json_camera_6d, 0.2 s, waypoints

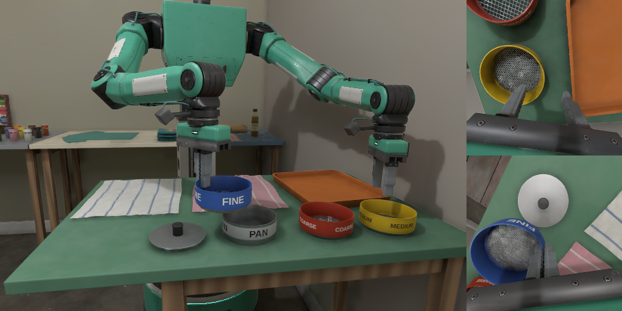R -64 54 634, -2 98 21, -81 -14 57, 3. L 364 77 726, -1 98 21, 10 -20 97, 60. Base. Camera 297, 1 -98 -21
{"right": {"position": [-0.064, 0.054, 0.634], "rotation": [-0.590, 0.159, -0.792, -0.807, -0.139, 0.574], "gripper": 0.003}, "left": {"position": [0.364, 0.077, 0.726], "rotation": [-0.995, -0.026, 0.093, 0.096, -0.204, 0.974], "gripper": 0.060}, "base": [0.000, 0.000, 0.000]}

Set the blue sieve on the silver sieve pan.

{"right": {"position": [-0.027, 0.056, 0.647], "rotation": [-0.591, 0.159, -0.791, -0.807, -0.133, 0.576], "gripper": 0.000}, "left": {"position": [0.364, 0.077, 0.726], "rotation": [-0.995, -0.025, 0.093, 0.096, -0.204, 0.974], "gripper": 0.060}, "base": [0.000, 0.000, 0.000]}
